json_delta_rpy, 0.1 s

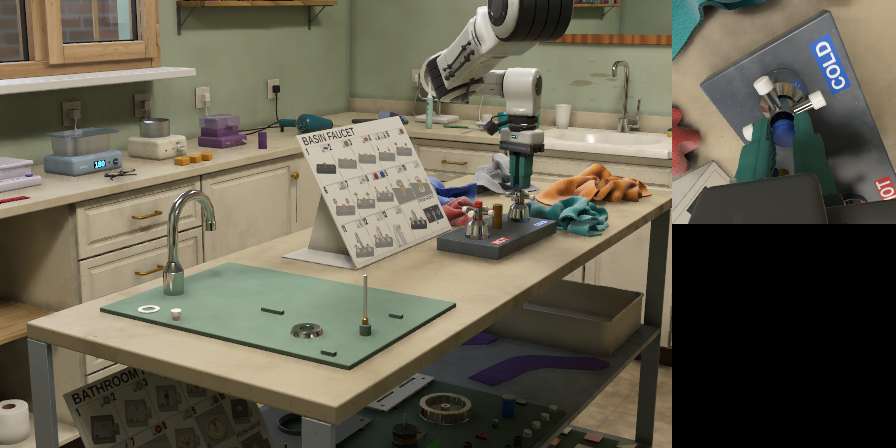R 389 -616 125, 0 0 -100, -79 61 0, 17. Base. Camera 190 1589 529, 27 -94 -23, -96 -28 0

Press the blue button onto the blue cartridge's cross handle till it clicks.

{"arm": {"position": {"x": 0.0, "y": 0.1, "z": -1.1}, "grip": 0.09}}
